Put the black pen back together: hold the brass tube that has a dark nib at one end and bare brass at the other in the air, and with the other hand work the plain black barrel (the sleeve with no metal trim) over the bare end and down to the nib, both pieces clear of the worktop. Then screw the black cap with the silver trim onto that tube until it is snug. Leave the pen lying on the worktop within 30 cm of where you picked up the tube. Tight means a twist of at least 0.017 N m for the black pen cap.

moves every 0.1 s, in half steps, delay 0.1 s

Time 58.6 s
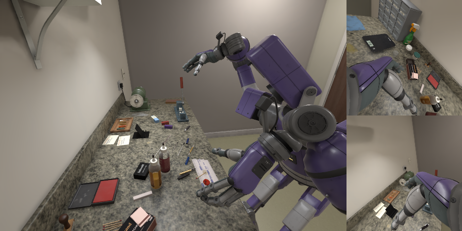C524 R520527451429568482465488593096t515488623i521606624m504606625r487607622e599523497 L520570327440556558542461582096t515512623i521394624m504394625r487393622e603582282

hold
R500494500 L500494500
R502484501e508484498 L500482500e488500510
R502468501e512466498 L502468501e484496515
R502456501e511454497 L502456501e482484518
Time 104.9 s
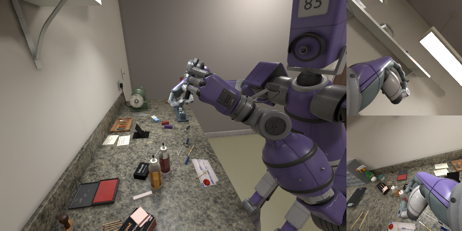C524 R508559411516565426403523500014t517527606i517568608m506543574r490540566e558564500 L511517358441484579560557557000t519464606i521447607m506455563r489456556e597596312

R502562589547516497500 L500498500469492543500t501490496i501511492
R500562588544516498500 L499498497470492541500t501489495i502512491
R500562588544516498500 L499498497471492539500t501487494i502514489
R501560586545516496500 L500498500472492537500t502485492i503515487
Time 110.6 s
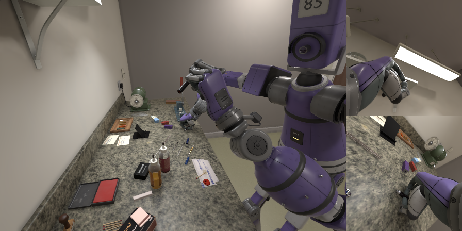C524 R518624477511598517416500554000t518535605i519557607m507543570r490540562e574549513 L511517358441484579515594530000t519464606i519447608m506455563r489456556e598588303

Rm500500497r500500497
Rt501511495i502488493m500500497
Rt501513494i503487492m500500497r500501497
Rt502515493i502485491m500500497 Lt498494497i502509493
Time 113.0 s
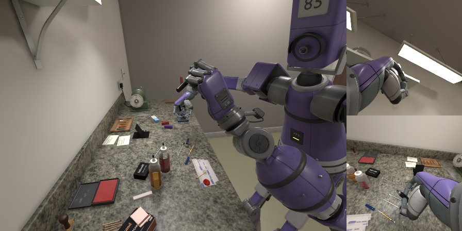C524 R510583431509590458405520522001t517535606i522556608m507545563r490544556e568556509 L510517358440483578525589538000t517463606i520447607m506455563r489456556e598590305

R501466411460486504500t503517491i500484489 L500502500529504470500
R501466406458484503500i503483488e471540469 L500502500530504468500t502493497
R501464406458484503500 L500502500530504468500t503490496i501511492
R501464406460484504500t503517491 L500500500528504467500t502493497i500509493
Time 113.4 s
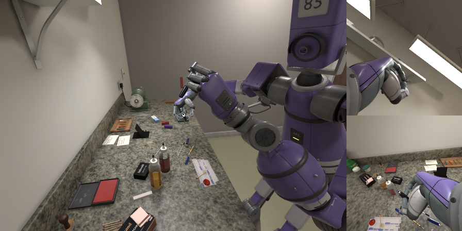C524 R511575410514574434403522505000t517535605i519556608m507545563r490544556e562565503 L510517358439481577545571554000t518463606i520447607m506455563r489456556e598597312

R502466409460486504500 L500500500527504469500t502491496i501511492
R501468406460484504500 L500502500529504470500e487506529
R501468406460484504500 L500502500530504468500t501494497i499508494e491494509
R500466408460486504500 L501500498527504469500t502492496i501510492e489484495
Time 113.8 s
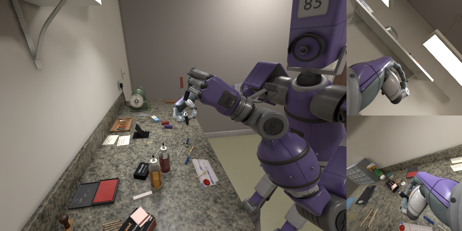C524 R511567390521552417403518487000t517535605i519556607m507545563r490544556e555576492 L510517358436479574561545565000t518463606i520447607m506455563r489456556e595601321

R502466404460486504500 L500500500527504469500t501493497i501509494e488478485
R501468406461486502500 L498502499526504471500t501491496i502510493e487474478
R502466409461486502500 L500500500525504472500t501494497i502508494e486474484
R502464416462486503500 L500500500520504479500
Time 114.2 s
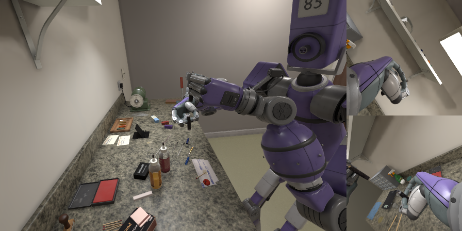C524 R512559369530527408405510472000t517535605i519556607m507545563r490544556e549587477 L510517357434478572570516569000t519463606i520447607m506455563r489456556e593597319

R504458426467488503500 L500498500512502486500t501493497i501509494e494484490
R504462448477492502500 L500502500i502508495
R504470471486496502500t503515493i504484489 L501500498501500498500
R503484490t502513494i503486491m500501499 Li501508494
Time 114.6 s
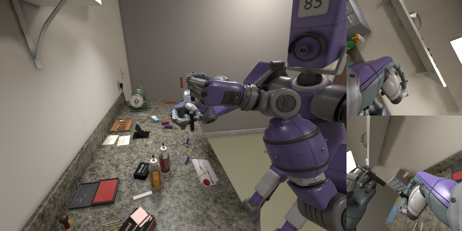C524 R513549355537508408407501463000t517535605i519556607m507545563r490544556e547592462 L510517357433479571572504569000t519464606i522447607m506455563r489456556e591594317

Rt502509497i502490494r500500499
Rt502506498i502492495 L499500502
hold
Rt501507497 L500500500501500498500i496508494
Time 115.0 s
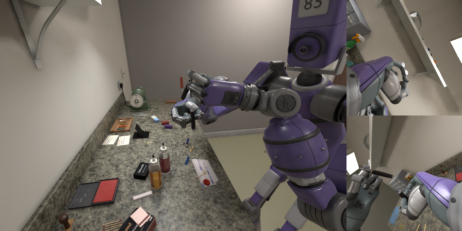C524 R513548354537507407407500463002t518534606i519556608m507546562r490544555e546592460 L510517357433479571572504569000t518463606i525448607m506455563r489456556e591594317

L500500500501500494500
L502498501503500490500
L503498499505500482500
L503500499506500474500
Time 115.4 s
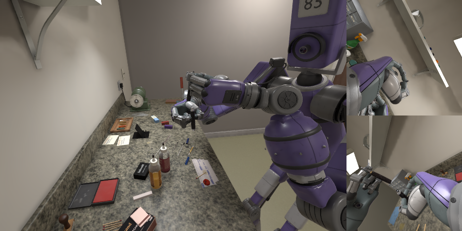C524 R513548354537507407407500463002t518534606i520556608m507546562r490544555e546592460 L510517357432482571572499569000t518463606i522448607m506455563r489456556e590592317

R498496499505500503500 L503500499507500470500t503492497i499509493
R499490497513500505500 L502498501506500467500t503493497i499508494e475452487
R499484497519500507500 L500498500505502469500t503491496i500510493e481444477
R499482497521500508500 L501500498506500471500t502489495e487444473
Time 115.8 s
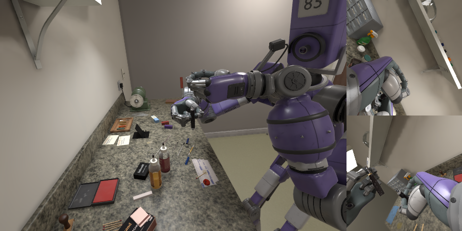C524 R513547354537513408407501463002t518534606i520556608m507546562r490544555e545590460 L511518357429494570570480569000t520463606i519447607m506455563r489456556e586585316

R498484499513500505500 L503500499505500478500t501493497i502507495
R500488500 L503500499503500486500
R500494500 Lt500494497
L500500500499500497500i499509493
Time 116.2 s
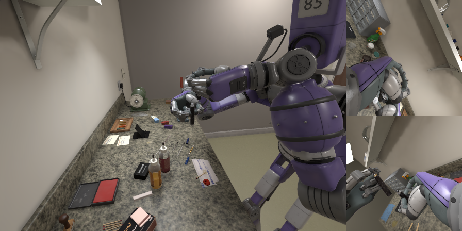C524 R513544354536522409407501463002t518534606i520556608m507546562r490544555e541585459 L511518357429502570566468568000t521463606i522447608m506455563r489456556e583576312

hold
hold
R502500501502500501500 L499500502498500504500
L498500499499500506500i500508494
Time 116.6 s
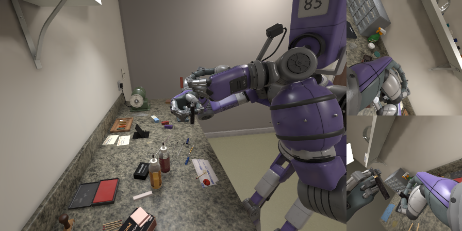C524 R513544354537522409407501463002t518534606i520556608m507546562r490544555e541584459 L511518357429502570566468568000t520463606i521447607m506455563r489456556e583576312

R503500499504500500500 L498500499496500512500
R504502497505500498500 L500500500494500517500
R503500499504500500500 L500500500494500521500
R503500499 L500500500493500523500
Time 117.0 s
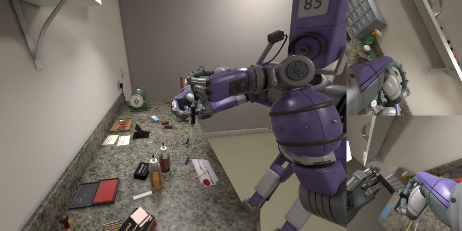C524 R513545353537524410407502463002t518534606i520556608m507546562r490544555e540583458 L511518357429498570569477569000t520463606i522448607m506455563r489456556e585579312

L500500500494500521500
L500500500494500520500e519520494
L498500499495500515500
L498500499497500510500
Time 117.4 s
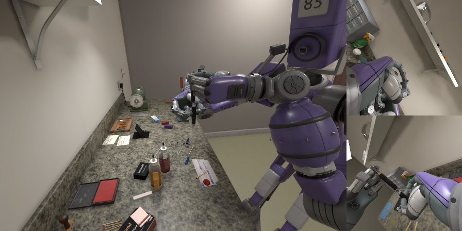C524 R514544353536525410407502463002t518534606i520556608m507546562r490544555e540583458 L511518357430490571571491570000t520463606i522448607m506455563r489456556e588584311

hold
hold
hold
R496500500501500503500
R492500498499500506500
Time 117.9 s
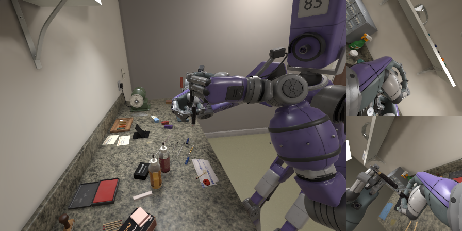C524 R514545353536525410407502463002t518534606i520556608m507546562r490544555e540583458 L511518357430489571571493570000t520463606i522448607m506455563r489456556e589586311

R490500497498500508500
R490500497499500506500
hold
R499500502499500502500
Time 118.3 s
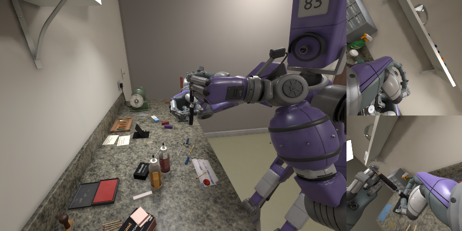C524 R512545353535526410407497463002t518534606i520556608m507546562r490544555e540583458 L510518357430489571571493570000t520463606i522448607m506455563r489456556e589585311

hold
R500500500
hold
hold
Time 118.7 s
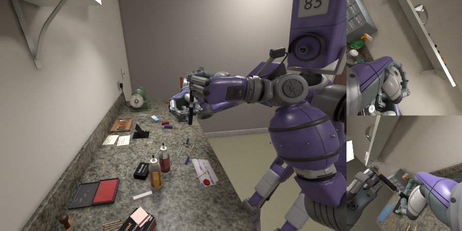C524 R511545353535526410407496463002t518534606i520556608m507546562r490544555e540583458 L511518357430489571571493570000t520463606i522448607m506455563r489456556e589585311

hold
R500498500
R500498500501500498500
R500498500
R502496501
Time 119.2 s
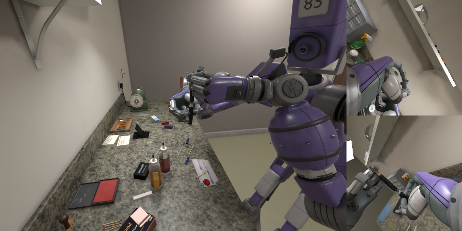C524 R511544353535526410407497463002t518534606i520556608m507546562r490544555e540583458 L511518357430489571571493570000t520463606i522448607m506455563r489456556e589585311

hold
hold
R500498500
R498496499
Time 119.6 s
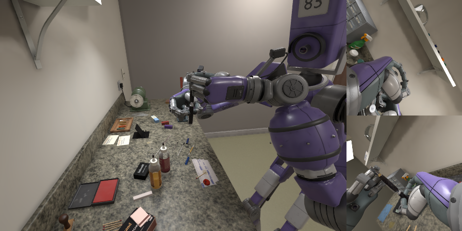C524 R512544353535526410407497463002t518534606i520556608m507546562r490544555e540582458 L511518357430489571571493570000t520463606i522448607m506455563r489456556e589585311

hold
R500498500
R500498500
R500496500
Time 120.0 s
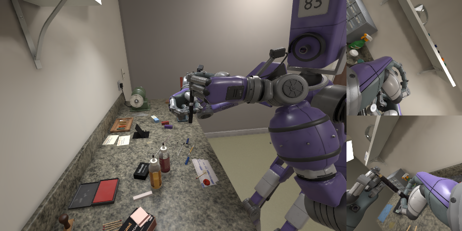C524 R511543353535526410407497463002t518534606i520556608m507546562r490544555e540582458 L511518357430489571571493570000t520463606i522448607m506455563r489456556e589585311

hold
hold
R500498500
hold
R500498500
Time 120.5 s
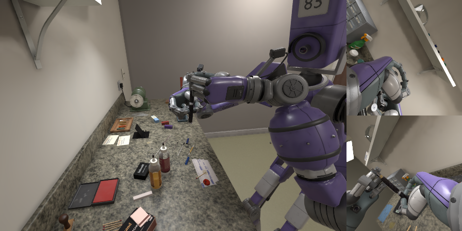C524 R511543353535526410407497463002t518534606i520556608m507546562r490544555e539582457 L511518357430489571571493570000t520463606i522448607m506455563r489456556e589585311

hold
hold
hold
hold
R502500501
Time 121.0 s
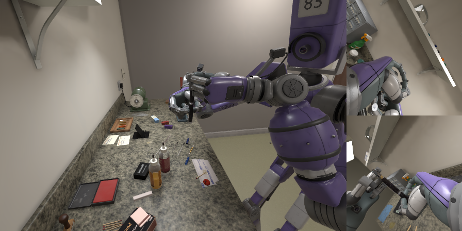C524 R511542353535526410407497463002t518534606i520556608m507546562r490544555e539582457 L511518357430489571571493570000t520463606i522448607m506455563r489456556e589585311

R502500501497500501500
Rt501508496m500500501r500500501
hold
R502498501
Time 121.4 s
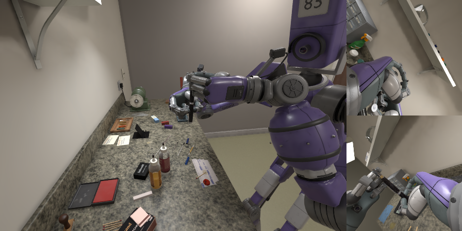C524 R512542353535525410407497463002t518534606i520556608m507546562r490544555e540582458 L511518357430489571571493570000t520463606i522448607m506455563r489456556e589585311

hold
R499498502
R497498501
R496498498
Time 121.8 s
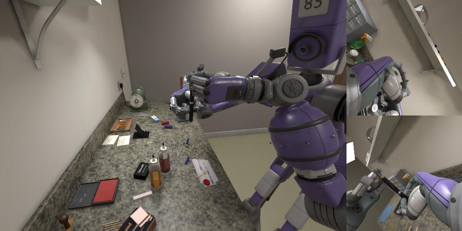C524 R512542353535525410407497463002t518534606i520556608m507546563r490544556e540582458 L511518357430489571571493570000t520463606i522448607m506455563r489456556e589585311

R499498497
R501498498
R501498498 Lt501493497
R503498499
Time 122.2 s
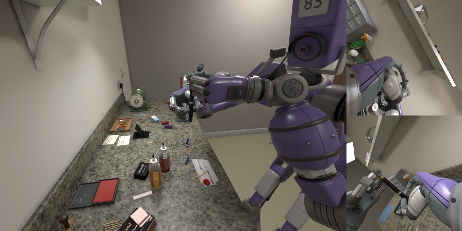C524 R511542353535525410407497463002t518534606i520556608m507546563r490544556e539582457 L511518357430489571571493570000t520463606i522448607m506455563r489456556e589585311

R503498499
R502498501t502510495i501490494 Lt502492496i499509494
R501498503t502512494i501489493 Lt502490495i499511493
Rt503514493i502487492 Lt502488493i501512491
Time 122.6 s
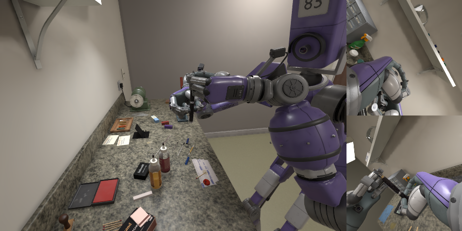C524 R512542353535525410407497463002t518534606i520556608m507546563r490544556e539582457 L511517357430489571571493570000t520463606i520447608m506455563r489456556e589585311

R499496502t503516492i502485490 Lt502486492i503513490
Rt504517491i502484489 Lt502485491i504515488
R497498501t503515492i503486491 Lt502483491i504517487
R496500500t502511495i502489494m500500499
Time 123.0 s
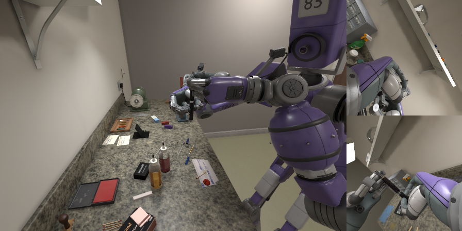C524 R512541353535525410407496463001t518534606i519556607m507546563r490544556e539582457 L510518357430489571571493570000t520463605i519446608m506455563r489456556e589585311

R496498498i502489493
Ri502490493 Li504517486
R503498499t502512494i500488492
R503496499t501514493i498487490
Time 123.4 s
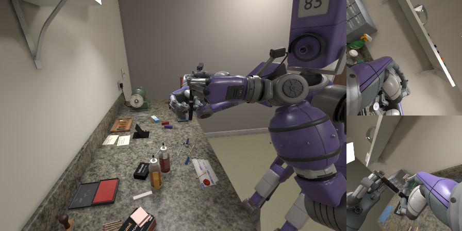C524 R511541353535525410407497463001t519534606i524556608m507546562r490544556e539581457 L511517357430489571572494570000t520463606i519446609m506455563r489456556e589585311

R502496501t501516491i499485489
Rt502517490i502484489
Rt503518490m500500501
R500498500
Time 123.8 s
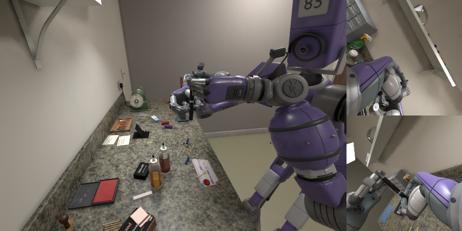C524 R512541353535525410407497463001t518535606i519556607m507546562r490544556e539581457 L511517357430489571571494570000t520462606i519446609m506455563r489456556e589585311

Lt501484491i504518485
hold
hold
L498502499498524499500
L496504500496548498500
